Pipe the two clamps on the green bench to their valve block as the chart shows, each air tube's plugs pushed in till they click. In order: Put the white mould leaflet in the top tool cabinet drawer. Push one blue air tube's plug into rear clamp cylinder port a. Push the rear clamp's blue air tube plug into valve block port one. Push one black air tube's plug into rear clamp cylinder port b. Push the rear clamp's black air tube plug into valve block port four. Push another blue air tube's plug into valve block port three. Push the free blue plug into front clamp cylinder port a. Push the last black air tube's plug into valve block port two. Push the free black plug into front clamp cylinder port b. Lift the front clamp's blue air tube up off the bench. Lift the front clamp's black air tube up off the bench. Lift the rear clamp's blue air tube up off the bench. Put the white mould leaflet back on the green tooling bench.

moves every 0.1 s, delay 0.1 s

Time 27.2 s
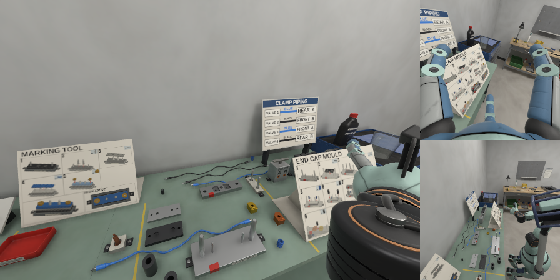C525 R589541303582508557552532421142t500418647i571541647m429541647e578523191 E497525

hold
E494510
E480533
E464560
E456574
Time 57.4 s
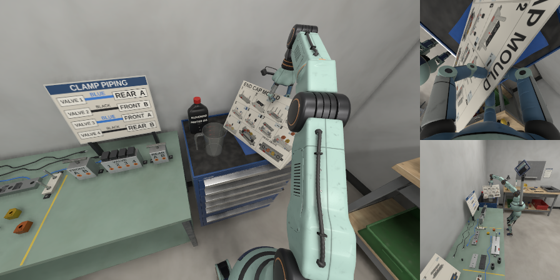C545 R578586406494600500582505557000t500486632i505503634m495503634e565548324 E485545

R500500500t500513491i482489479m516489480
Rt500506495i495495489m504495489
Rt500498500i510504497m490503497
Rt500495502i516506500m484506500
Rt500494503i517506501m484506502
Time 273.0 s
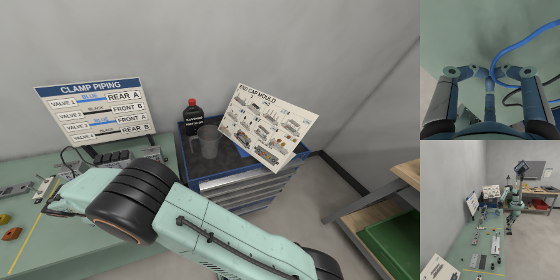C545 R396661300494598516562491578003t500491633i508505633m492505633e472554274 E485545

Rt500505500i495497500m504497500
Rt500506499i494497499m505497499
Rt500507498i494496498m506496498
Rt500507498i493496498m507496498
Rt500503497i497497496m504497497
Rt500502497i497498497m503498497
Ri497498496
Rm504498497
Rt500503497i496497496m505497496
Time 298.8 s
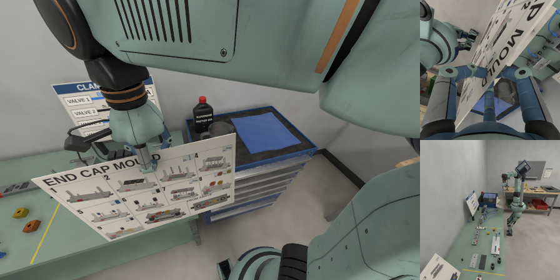C545 R468566300502600493474507596000t500487632i505501634m495501634e542507260 E485545

B494532501
B493535500
B493536500
B493537501
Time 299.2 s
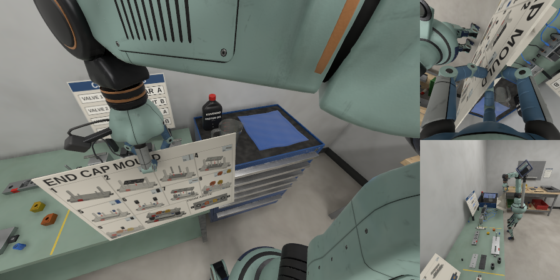C545 R468566300502600493474507596000t500487632i505501634m495501634e542507260 E485545

B493537501
B493539500
B493539500
B493540501
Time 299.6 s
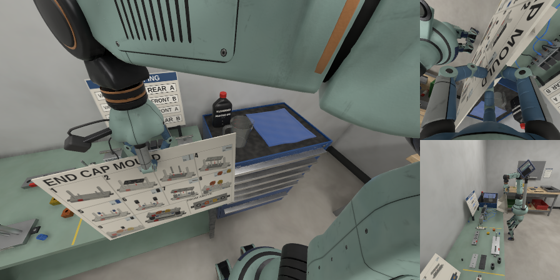C545 R468566300502600493474507596000t500487632i505501634m495501634e542507260 E485545

B493539501
B493539501
B492538500
B493537500
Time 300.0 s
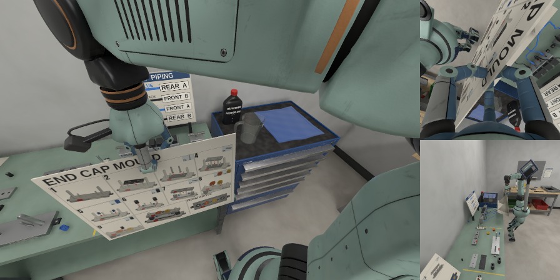C545 R468566300502600493474507596000t500487632i505501634m495501634e542507260 E485545

B493536501
B494534501
B494533500
B494532500
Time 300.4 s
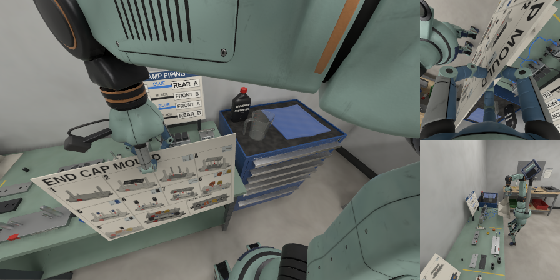C545 R468566300502600493474507596000t500487632i505501634m495501634e542507260 E485545

B494529501
B495526501
B496524500
B496522500
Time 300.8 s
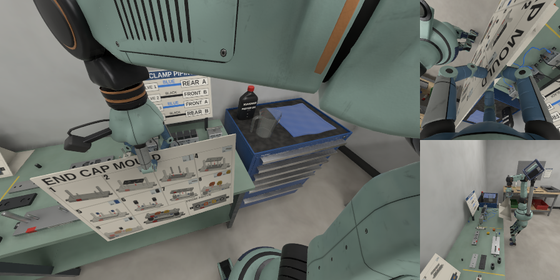C545 R468566300502600493474507596000t500487632i505501634m495501634e543507261 E485545

B496519500
B497515500
B498512500
B499509501
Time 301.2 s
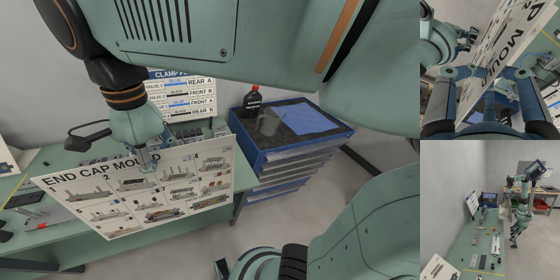C545 R468566300502600493474507596000t500487632i505501634m495501634e542507261 E485545

B499506500
hold
hold
hold
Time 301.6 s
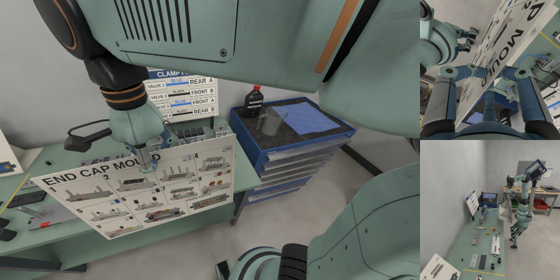C545 R468566300502600493474507596000t500487632i505501634m495501634e542507260 E485545

hold
hold
hold
hold
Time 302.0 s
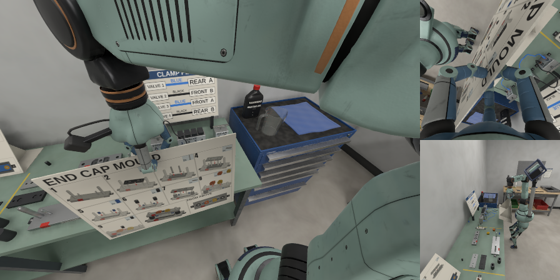C545 R468566300502600493474507596000t500487632i505501634m495501634e542507260 E485545

hold
E506500
E528500
E560500
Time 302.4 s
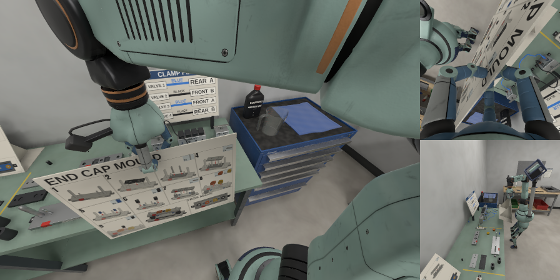C545 R470566301502600493477507597000t500487632i505501634m495501634e543507259 E487545

E592500
E612500
E615500
Ri479488478m522488477 E599500
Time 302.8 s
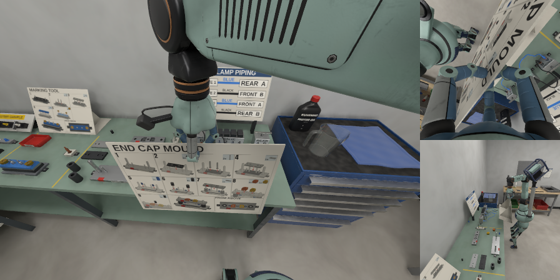C545 R502566307499600493519507598000t500487632i505501634m495501634e551507239 E511545

Rm521488477 E568500
Ri480488478
Ri481489478m520488477
Rm519488477
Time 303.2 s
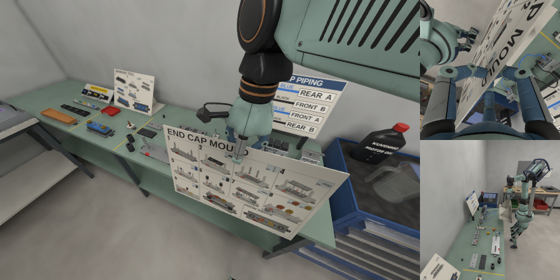C545 R519566305497600494541507591000t500487632i505501634m495501634e551507227 E525545

Ri482489478
Ri483489478m518488477
hold
R500500500i482488478
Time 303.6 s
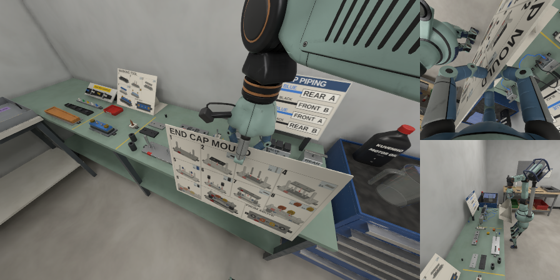C545 R520566305497600494541507591000t500487632i505502633m495502633e551507227 E525545

R501516499499501501500i481488479m519488478
R502538499497502502500m520488478
R502550498496503502500i480488479m521488478
R502553498496503502500
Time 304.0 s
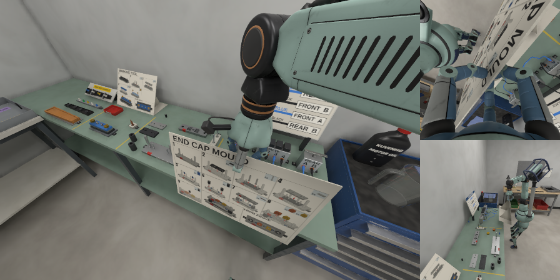C545 R520580304495599490544511589000t500487632i505502633m495502633e551508228 E525545

R502552498496503502500i479488479
R503553498496503502500m522488478
R505545503497503502500
R508531510498502501500
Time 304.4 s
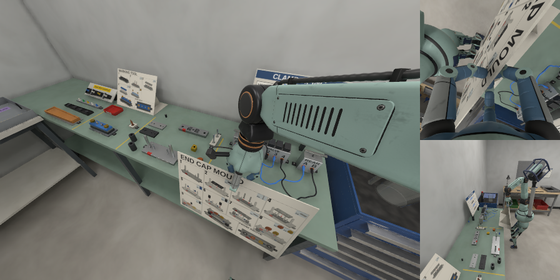C545 R521602303491598484548518586000t500487632i505502633m495502633e549509235 E525545

R511515519499501501500i478488478
R513502527m523488477
R514495531
R515494531
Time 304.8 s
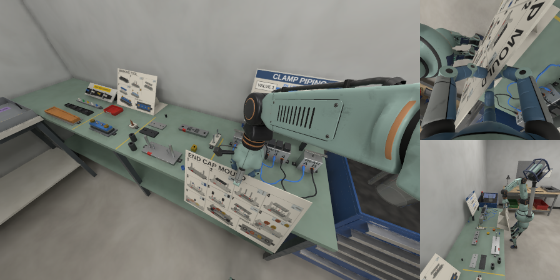C545 R526605312490598483548520585000t500487632i505502633m495502634e549511242 E525545

R514495530
R513496527
R513496526m523488477
R512497526
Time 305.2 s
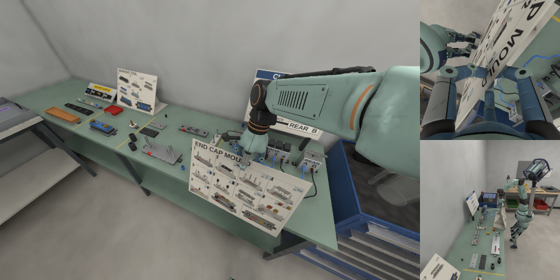C545 R532603326490598483548520586000t500487632i505502633m495502634e549516254 E525545

R512499525501500499500
R512501525
R511502524501500499500
R511503523
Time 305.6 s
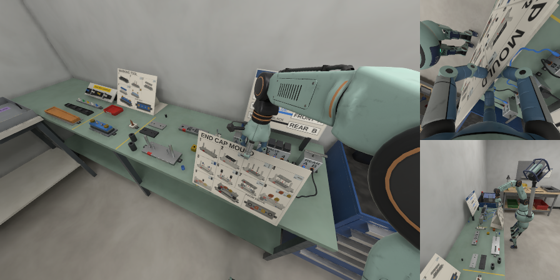C545 R537604337490598484548519586000t500487632i505502633m495502634e550521263 E525545

R510504521501500499500
R510505521
R510505520
R509505519501501499500
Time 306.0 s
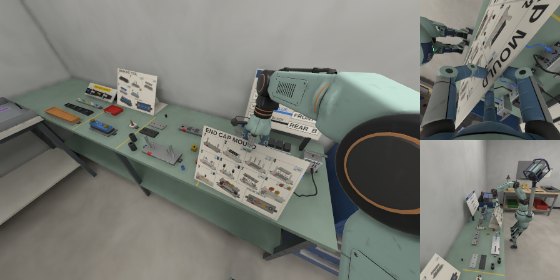C545 R542606346491598484548519586000t500487632i505502634m495502634e551527271 E525545

R506504513
R503502506
hold
hold
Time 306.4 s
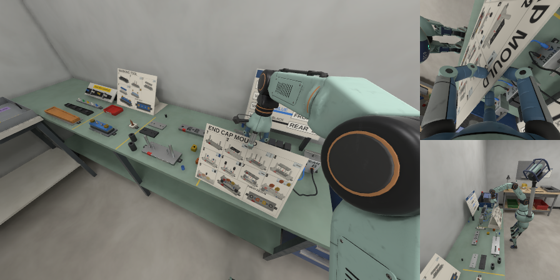C545 R543607350491598484549518585000t500487632i505502634m495502634e551530274 E525545

R500499500501500499500
R500501500
R500503500
R500500500
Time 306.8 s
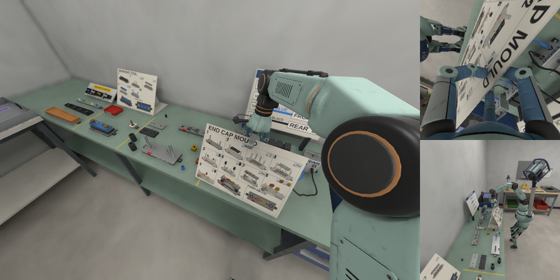C545 R543607350491598485549518586000t500487632i505502634m495502634e551530274 E525545

hold
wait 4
R500500500500500500500
Rt500512491i482490482m519490481
Rt500504496i495497491m505498491
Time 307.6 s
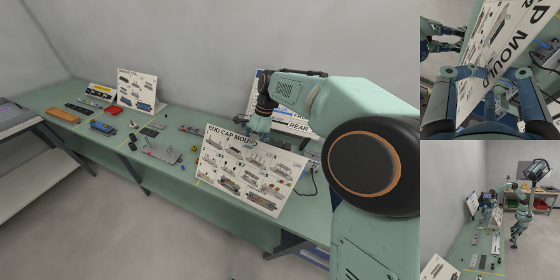C545 R543607350491598484549518586000t500487632i505502634m495502634e551530274 E525545

Rt500496500i508505498m492505497
Rt500494501i511507499m489507499
Rt500493502
Rt500496501i508504501m492504501
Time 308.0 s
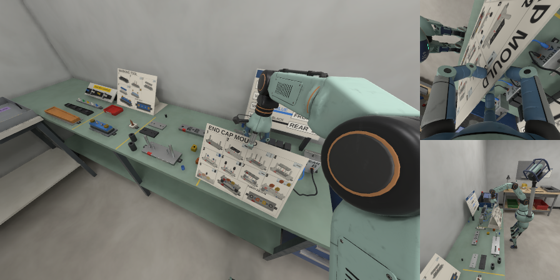C545 R543607350491598484549518586010t500484631i510506631m490506631e551530274 E525545

hold
Ri502501500m499501500
Rt500501500
Ri499500500
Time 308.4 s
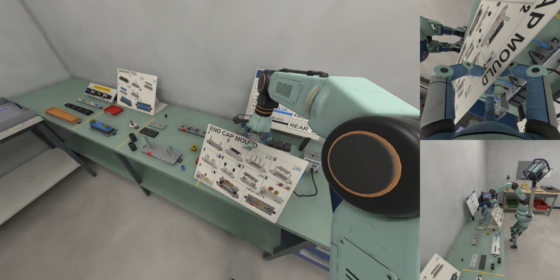C545 R543607350491598485549518586023t500481632i517510632m483510633e551530274 E525545

hold
hold
R501490503506499497500t500494500i505503500m495503500
R503481506512499494500
R503476505514499493500t500492500i507503500m493503500
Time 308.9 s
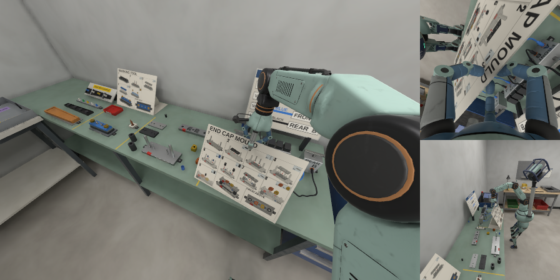C545 R544603351496600493549508587030t500477633i519512632m481512633e551526270 E525545

R502477504514498493500i504502500
R499476499513499493500i503502500m497502500
R494475490512500493500
R490473481511500494500m499501500
